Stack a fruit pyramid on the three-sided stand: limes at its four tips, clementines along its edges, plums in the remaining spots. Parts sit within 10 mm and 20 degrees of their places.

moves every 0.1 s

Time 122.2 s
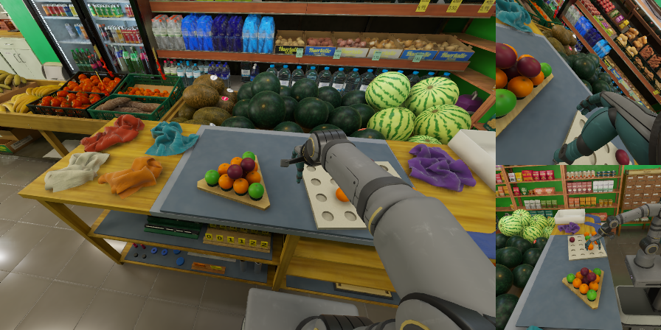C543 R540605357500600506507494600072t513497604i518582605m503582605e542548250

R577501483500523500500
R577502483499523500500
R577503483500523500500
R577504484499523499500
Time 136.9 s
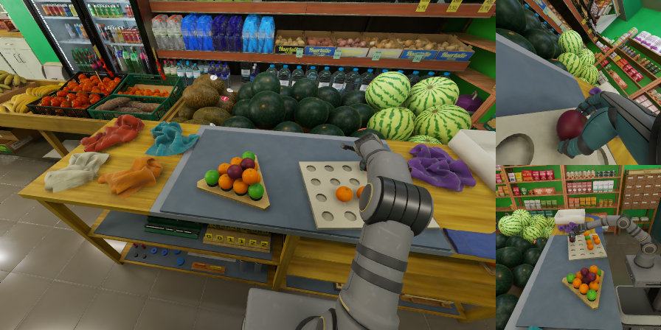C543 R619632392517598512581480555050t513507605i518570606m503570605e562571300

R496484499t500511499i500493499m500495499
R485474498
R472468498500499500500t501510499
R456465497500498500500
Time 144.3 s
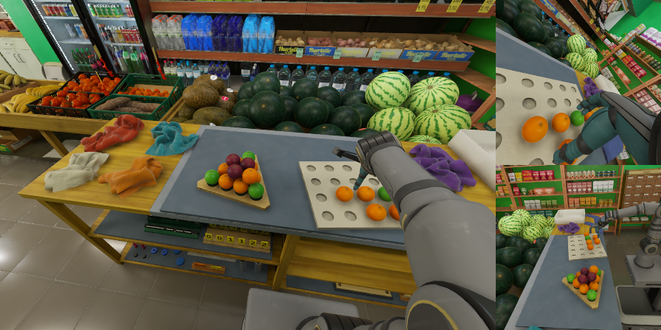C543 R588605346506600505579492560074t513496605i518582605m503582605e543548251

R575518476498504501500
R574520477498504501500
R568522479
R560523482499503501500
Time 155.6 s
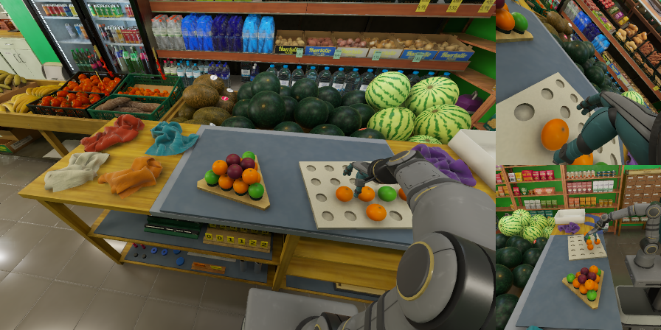C543 R582618354500600506501494600074t512496605i518583606m503582605e547549261

hold
hold
hold
R499500501
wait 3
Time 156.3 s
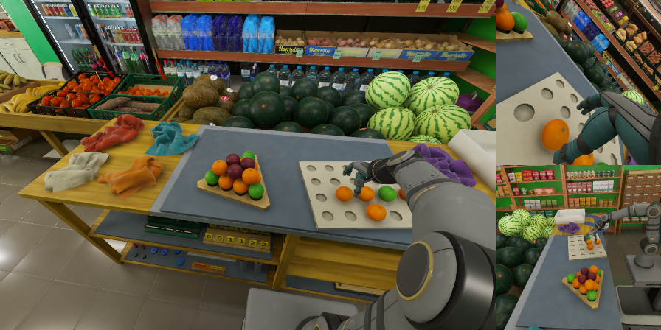C543 R582618354500600506501494600074t512496605i518583606m503582605e547549261

hold
R500520501t500504500i500496500m501495500
R500537502499500500500
R501545502t500504500m500495500
R501539502t500504500i500497500m500495500
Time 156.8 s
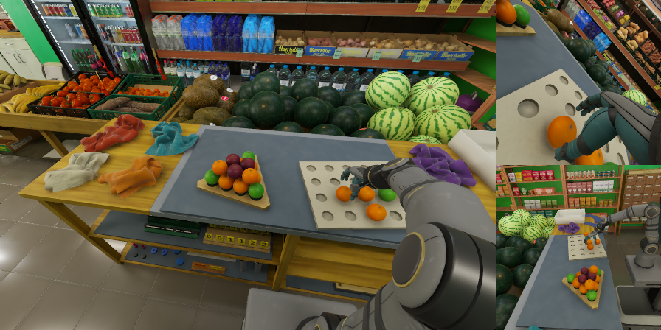C543 R582625355500600505501495600066t512500605i518579606m504578605e547549265

R501525501t500504500m500495500
R500513501t500504500i500497500m500495500
Rt500504500i500497500m500495500
R500502500t500504500m500495500
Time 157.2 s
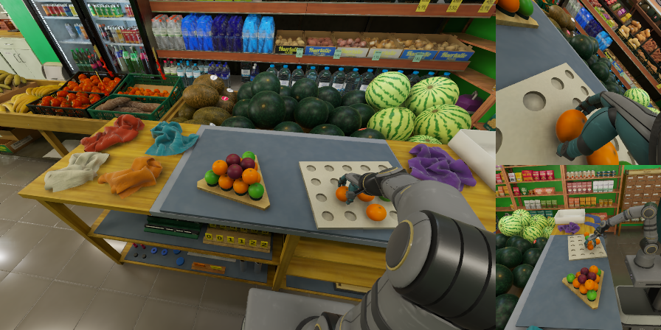C543 R582632355500600505501495600056t512505605i518575606m504572605e548550268

Rt500504500i500497500m500495500
Ri500497500m500501500
Rt500498500m500501500
Rt500498500i500497500
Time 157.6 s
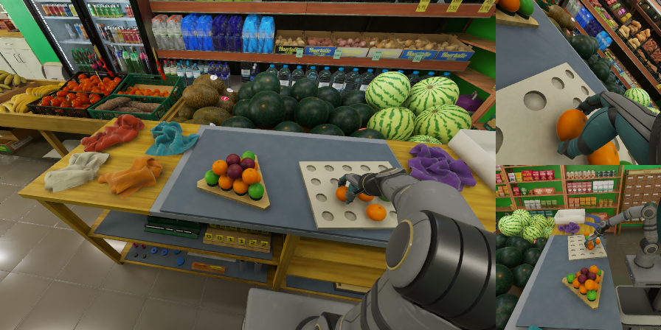C543 R582632355500600505501495600054t512506605i518572606m503572605e548550268

hold
Rt500501500i500501500m500499500
Rt501506500i500499500m500498500
Rt501510500i499496500m500496500
Rt501510499i499494499m500496499
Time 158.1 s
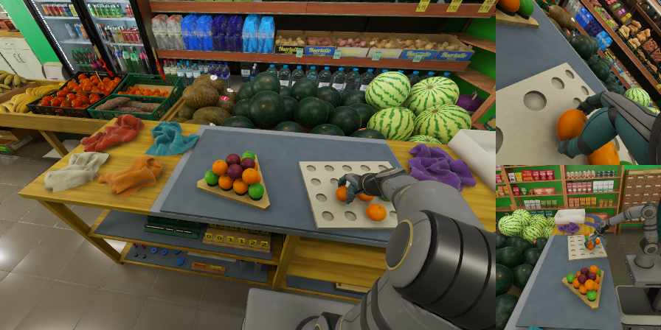C543 R582632355500600505501495600051t513508605i518572606m503571606e548550268

Rt500510499i500493499m500495499
Rt500510499i500493499m500494499
Rt500511499i500493500m500494499
hold
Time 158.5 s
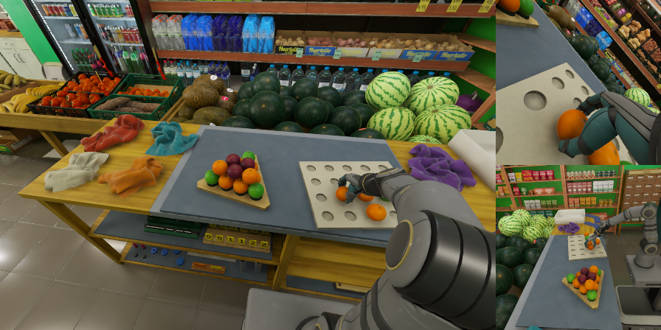C543 R582632355500600505501495600049t513508604i518570605m503569605e548550268

R500498501
R500492501
R497484502
R488473505500497500500
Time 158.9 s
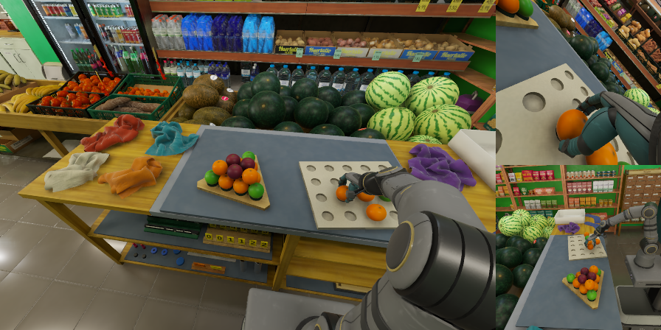C543 R582630355500600505501495600048t513509604i518570605m503569605e548550267

R476465510500493500500
R462460517500488500500
R451460522500483500500
R442462525500480500500
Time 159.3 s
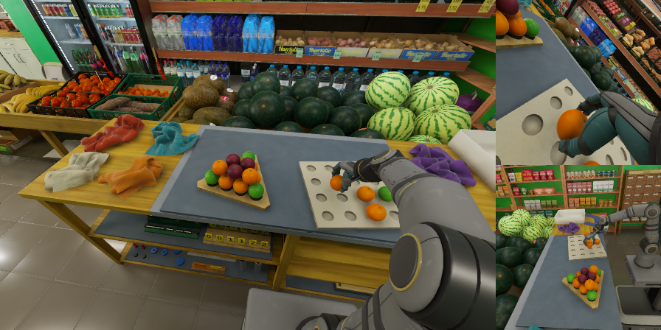C543 R573620359500600505492495600048t513509604i518570605m503569605e546549264

R437466527500477500500
R434471528500476500500
R433475529500475500500
R433478529500474500500
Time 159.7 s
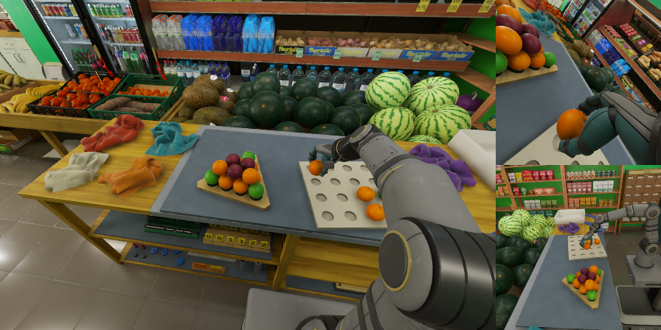C543 R554610367499600504468495595048t513509604i518570605m503569605e545549267

R432481529500473501500
R432484529500473501500
R431486529500473501500
R430490529501474501500
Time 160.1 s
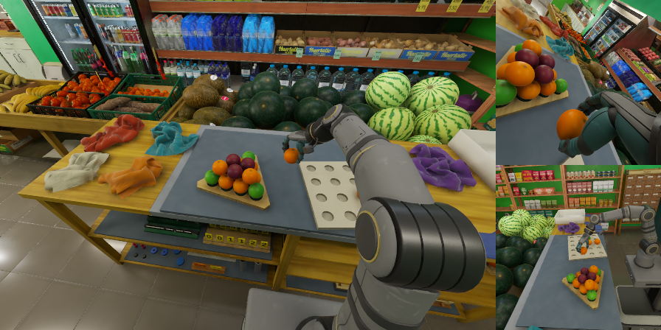C543 R533605375498600504443496582048t513509604i518570605m503569605e543552277

R429493530501474501500t499511499e485520543
R430499530501475501500
R430505530500477500500
R436514527500480500500
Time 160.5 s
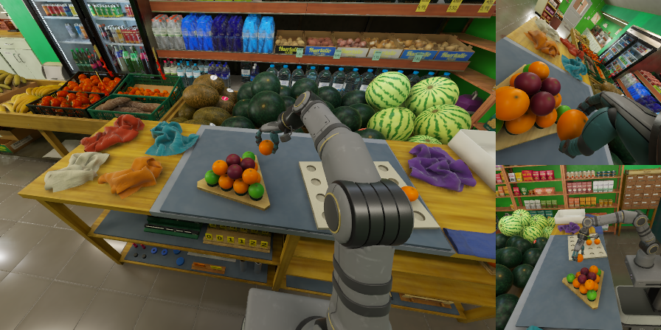C543 R512604384496600503424495565048t512509604i518570605m503569605e538559290

R445522523500483500500
R460528517501488501500
R474531511501492501500
R487528506
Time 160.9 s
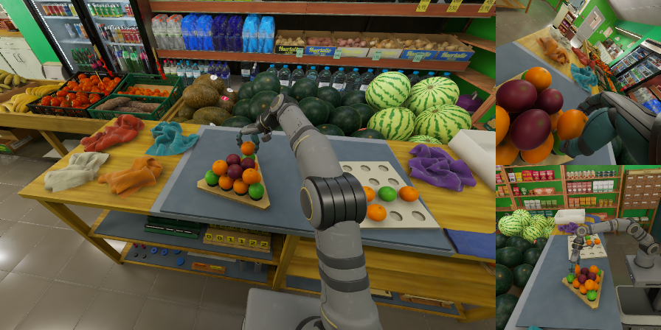C544 R499610388496600502415496553048t512509604i518570605m503569605e536567299

R494522502
R498514501
R500507500
hold
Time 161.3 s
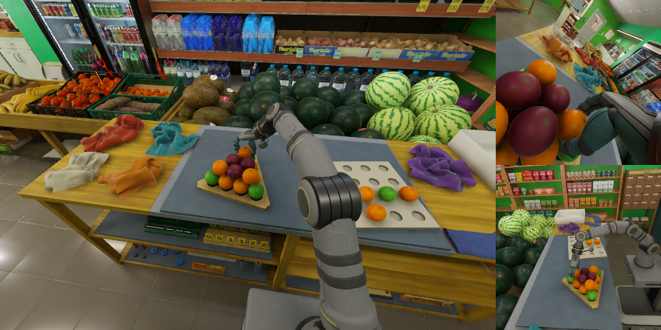C543 R496617391496600503414495551048t512509604i518570605m503569605e534569302

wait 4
R502499499
hold
hold
hold
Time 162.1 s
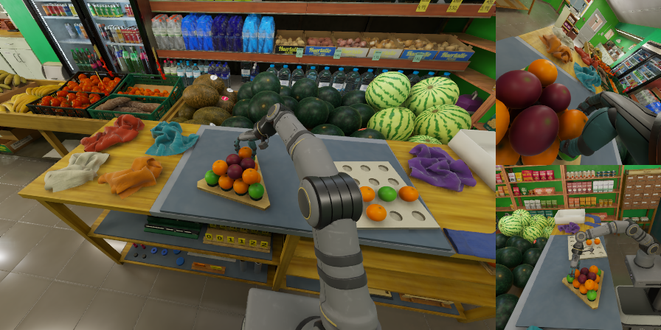C543 R496617391496600503414495551048t512509604i518570605m503569605e534569301

hold
R501501499t501506500i500497500m500497500
R501502499t500499500i500499500m500499500
R501502499i500501500m500501500
Rt500499500i500502500m500502500
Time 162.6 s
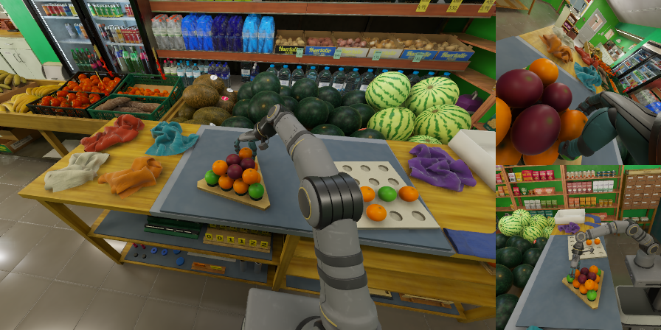C543 R496618391496600503414495551052t512506604i518571605m503570605e534568301

R501500500t500499500i500503500m500503500
R501499500t500498500i500503500m500503500
R501494500t500492500i500508500m500508500
R502487499t501491500i500509500m500510500
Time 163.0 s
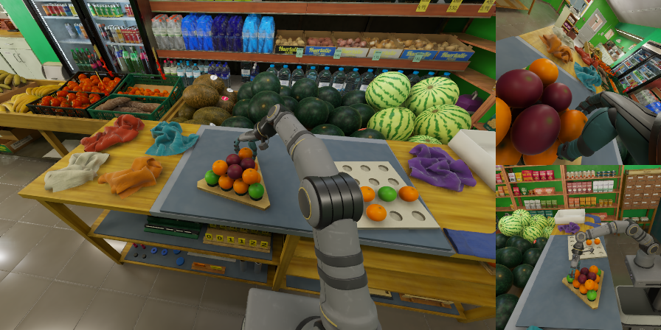C543 R496618391496600503414495551059t512503605i518575606m503575605e534568301

R507475498500501500500
R516465495500502500500
R534463491500507500500
R552467486500511500500
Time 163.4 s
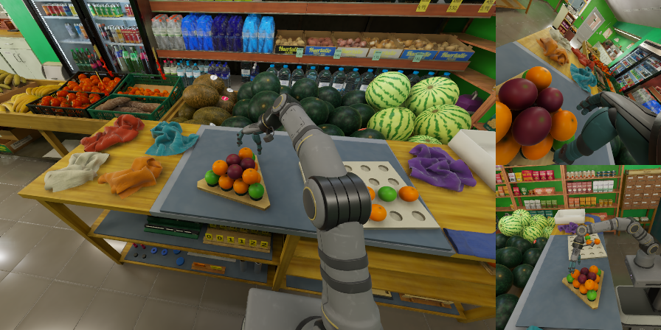C544 R503607387496600503416495554073t513496604i518582606m503582605e537565297

R567476482500516500500
R574483480500518500500
R578489479499521500500
R579493479499522500500
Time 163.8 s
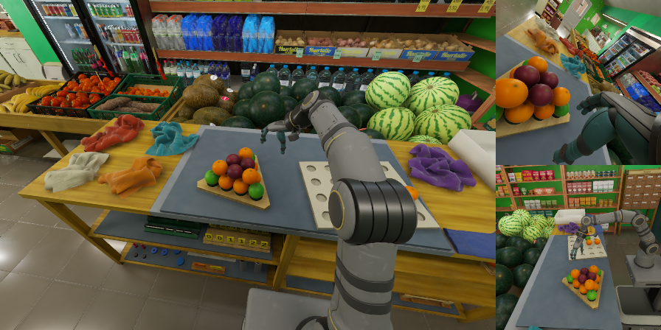C543 R523603384496600504428495569073t513496604i518582606m503582605e541558289

R579496479499524500500
R579498479500525500500
R579500478500526500500
R579501479500527500500
